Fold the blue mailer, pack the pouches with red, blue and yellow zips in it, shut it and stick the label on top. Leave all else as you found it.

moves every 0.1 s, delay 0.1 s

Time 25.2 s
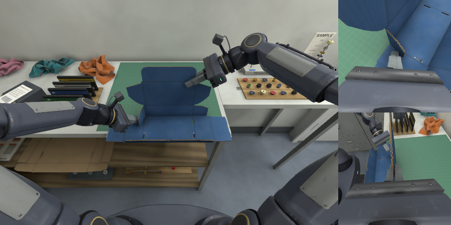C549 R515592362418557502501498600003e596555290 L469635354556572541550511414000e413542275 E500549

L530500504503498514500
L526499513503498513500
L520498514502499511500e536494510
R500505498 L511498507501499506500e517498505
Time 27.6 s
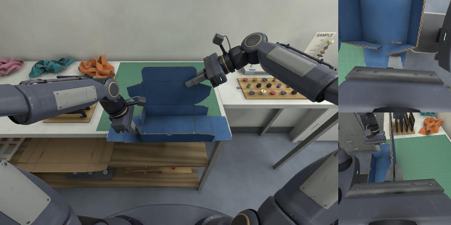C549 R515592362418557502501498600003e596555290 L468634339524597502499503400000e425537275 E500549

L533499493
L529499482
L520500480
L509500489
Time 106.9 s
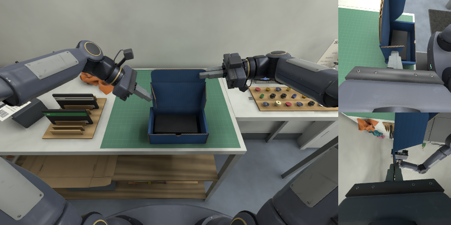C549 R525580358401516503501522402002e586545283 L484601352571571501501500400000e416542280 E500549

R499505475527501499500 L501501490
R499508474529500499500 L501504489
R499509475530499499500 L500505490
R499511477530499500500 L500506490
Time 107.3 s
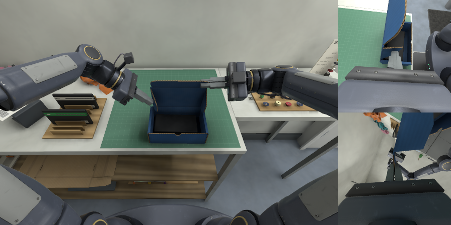C549 R525582349401514510499558418002e586541273 L484602348571571501501500400000e416541277 E500549

R499512477529499500500 L500506490
R499514478529499500500 L500507491
R499515479529499500500 L500507492
R499517480529499500500 L500508492
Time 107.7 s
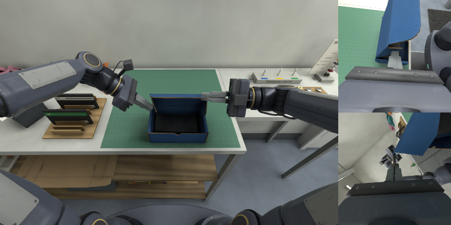C549 R525587340402508516499587450002e586539266 L484605344571571501501500400000e415540274 E500549

R499518481529499500500 L500508492
R499518483529499500500 L500508492
R499518485528499499500 L501508492
R499518487527499499500 L501508494
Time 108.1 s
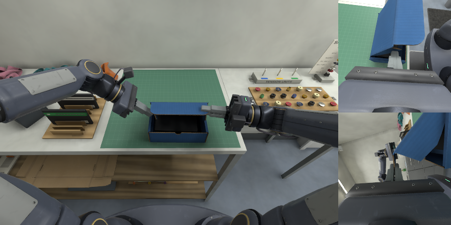C549 R525595333402501518499600490002e587539266 L484609341571571501501500400000e415540273 E500549

R499517489524499500500 L501507494
R499514491520499500500 L500507496
R499511494516499500500 L498503496501500501522
R498506496509499500500 L489488496505499505500
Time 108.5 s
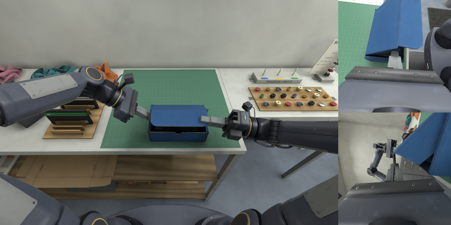C549 R525602329402496517499598522002e590542270 L484612339571571501501500400000e415540272 E500549

L481471496510498510540
R499499498 L486460494512497512540
R500499499501500500500 L496456493512497512540
L511462493512497512500
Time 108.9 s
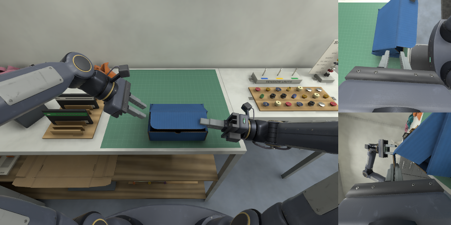C549 R524603328401495516499596527002e592544272 L479600337560579514503515401036e418536259 E500549

L524469494512497513513
L536482493512497513500
R500499500500500500500 L544493493512497512500
R500498499495500500500 L549501494511497511500
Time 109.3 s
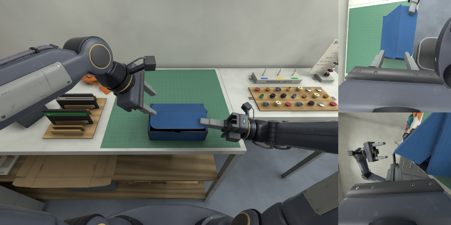C549 R524603328401495516499596527002e592544272 L488589335545585529503531405056e420534252 E500549

R500496498490500500500 L549507495510498509500
R500495498488500500500 L547515496507499506500
R500496499489500500513 L541520497504499503500
R500497499493500500500 L523514499502499501500
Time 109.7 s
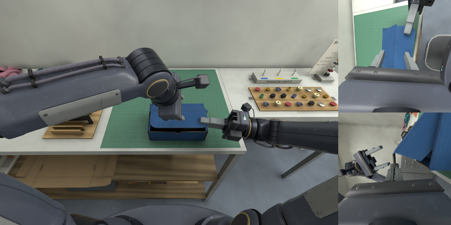C549 R524602328401497516499599515002e590542270 L509592333532585542500544410056e424535267 E500549

L508505499
hold
hold
hold
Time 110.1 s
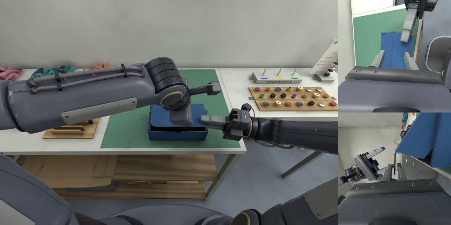C549 R525601328401498517499600508015e589541269 L515596333531585543500546411056e428535273 E500549

R502500499 L499500499
R516500496
R530500494
R538500493
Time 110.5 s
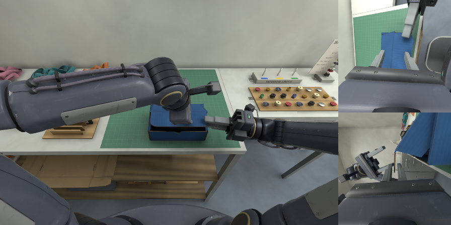C549 R529601327401498517499600508015e590542269 L515596333531585543501545411056e428535273 E500549

R535500497500500498495
R525502519499499488500
R513504543497497478492
R507504556495496473500
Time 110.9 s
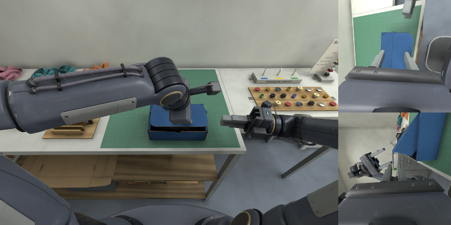C549 R542602332402510515511599507015e590542267 L515596333531585543500545411056e428535273 E500549

R504505557495497473500
R496508552496498473495
R487513548497498472500
R475518541497497473500
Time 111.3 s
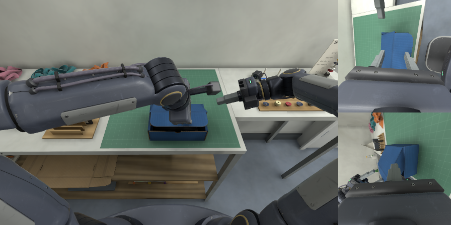C549 R544605353411544508545589502000e589544278 L515596333531585543500545411056e428535273 E500549

R465522535496497474500
R459525528497498476500
R459528519498499482500
R457532508499499488500
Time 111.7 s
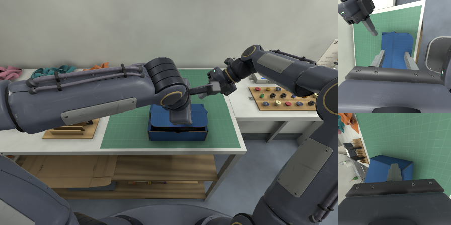C549 R529616370436577501577564501000e579547293 L515596333531585543501545411056e428535272 E500549

R459532499499499494500
R474520496
hold
R500500499
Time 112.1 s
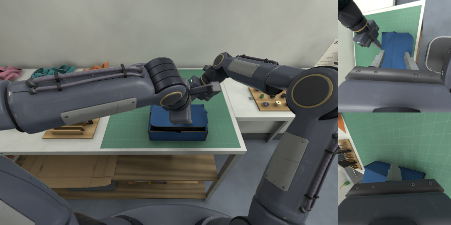C549 R515627370443582499582557501000e571550301 L515596333531585543501545411056e428535272 E500549

hold
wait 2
L499500499
hold
hold
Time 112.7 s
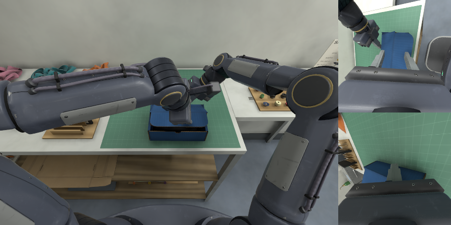C549 R515627371443582499582557501000e571550301 L515596333531585543500545411056e428535272 E500549

hold
R497500496 L500502504500501500500
R495500493 L500505508500502500500
R494501491 L500509507e500503511
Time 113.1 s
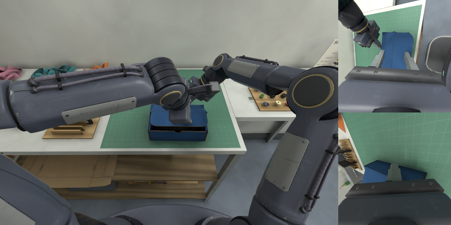C549 R515627370443582499582557501000e571550301 L515597334532585543500545411056e428535273 E500549

R495501492 L500513504
R496501494500500500500 L500514504
R498500496 L499514505
L499513507
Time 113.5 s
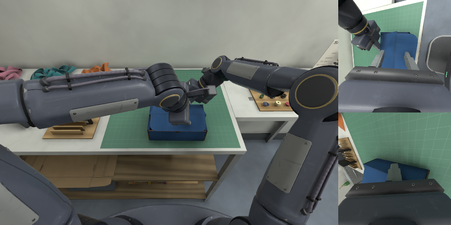C549 R513627368443582500582557501000e571549300 L515601336532585542499545411057e428536276 E500549

L499512510
L499513512
L500513511502500500497
L500514507
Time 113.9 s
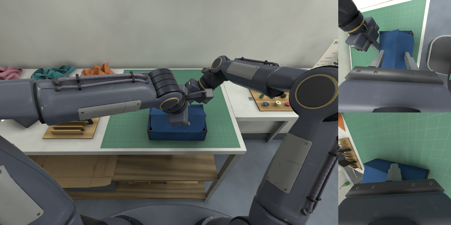C549 R513627368443582500582557501000e571548300 L515607339532585541499544410057e429537280 E500549

L499513502502500500494
L499514499
L499513497
L499508497
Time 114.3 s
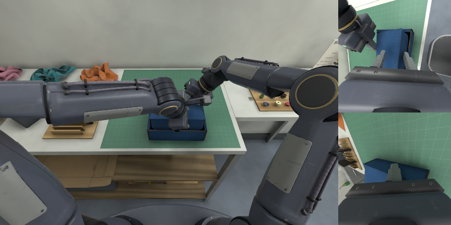C549 R513627368442582500582558501000e571548300 L515612340532585542499545411052e430538282 E500549

hold
L500500500
hold
L500500500499500500500
L500503498493500500500
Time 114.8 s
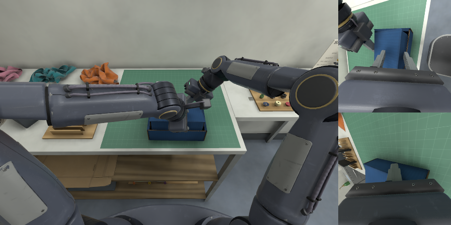C549 R513627368443582500582557500000e571548299 L515614339532585542499545411052e430538282 E500549

R501497497500500499500 L499505496487501499503
R512484498500500494500 L499505496484501498500
R524468497500500489500 L500505494483501498508
R531463491500501487500 L500506494482501499500
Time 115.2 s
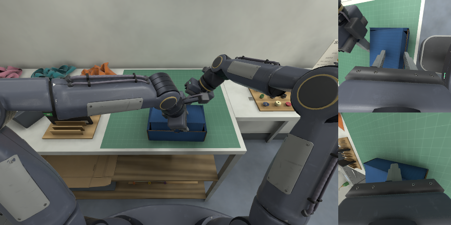C549 R515625367445584500584555500000e570547298 L515616338533590527498530405055e429540287 E500549

R532466484500501487500 L500505494482501500500
R534468476499501487500 L500506496482500500500
R535470471499501486500 L501507497482500500500
R535471468500501486500 L501507498485500500500
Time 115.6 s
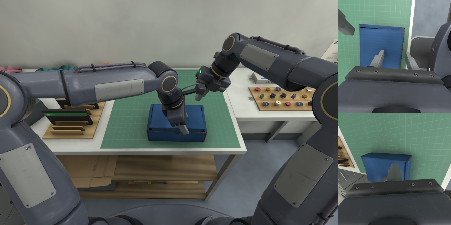C549 R529610361462593501593538499000e571540286 L515618336534594503498504400059e429546296 E500549

R532473471500500487500 L500505498491500500500
R520483481499500492500 L500503498495500500500
R506494492
R500500499
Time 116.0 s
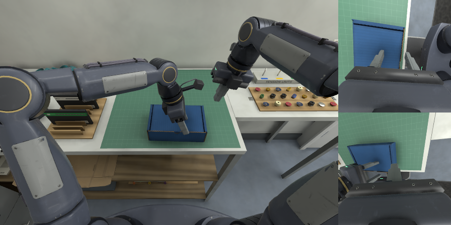C549 R542599350479598501598521498000e573536274 L515620336534593489498489401059e430550302 E500549

hold
hold
hold
L495484497497490497497
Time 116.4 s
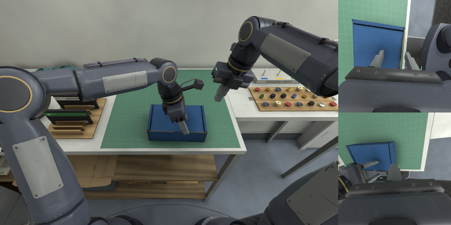C549 R542600350479598500598521498000e573536274 L515620336534593489498489401059e430550302 E500549

L488467497494480494494
L476464498493476492500
L465473501493475492500
L456482504493475492500
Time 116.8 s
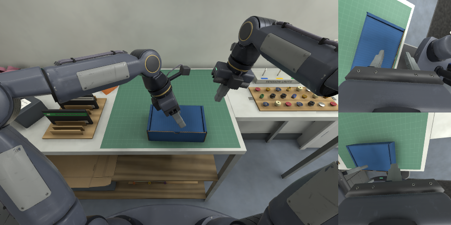C549 R542600350479598500598521498000e573536274 L508608336545589493525480405053e423545292 E500549

L451488506493476492493
L447491507493476492500
L446492507493476493496
L446493507493476493500
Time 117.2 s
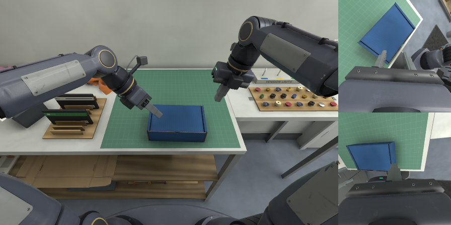C549 R542600350479598500598521498000e573536274 L486603339557582503554466423042e415540273 E500549

L446493507494476493496
L445493508494476492500
L445493507493476492497
L446493508493476493500
